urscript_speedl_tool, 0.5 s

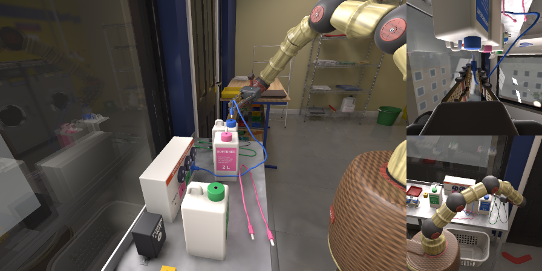R 126 262 818, -63 19 -75, 77 3 -64, 14. Camera 539, -2 44 90, 100 5 0

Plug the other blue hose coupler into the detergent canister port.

speedl(in_tool([0.025, -0.002, 0.006, 0.00, 0.00, 0.00]), a=5)
rq_move(254)
